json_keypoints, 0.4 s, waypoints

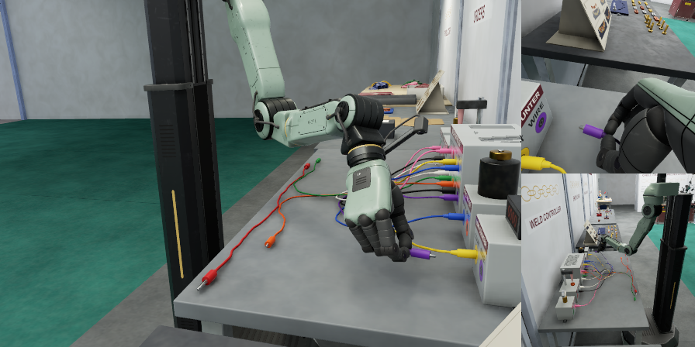R 479 -546 45, 43 -3 -90, -32 -94 -12, 0, tips 22 44 129, 25 64 131, 8 54 76, -14 52 68. Base. Camera 410 -1217 364, -23 94 -25, 97 23 -5
{"arm": {"points": [426.8, -542.2, 153.2, 481.9, -536.6, 46.2, 475.4, -555.3, 43.8], "thumb": [22.1, 44.4, 128.7], "index": [25.0, 63.7, 130.8], "middle": [8.4, 53.8, 76.1], "ring": [-13.6, 51.8, 67.8]}, "base": [0.0, 0.0, 0.000]}

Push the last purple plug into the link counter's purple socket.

{"arm": {"points": [470.8, -569.6, 140.2, 525.5, -553.9, 34.1, 522.1, -573.5, 31.3], "thumb": [23.0, 49.7, 126.3], "index": [26.0, 58.0, 127.9], "middle": [8.4, 53.9, 76.2], "ring": [-13.6, 51.4, 68.1]}}
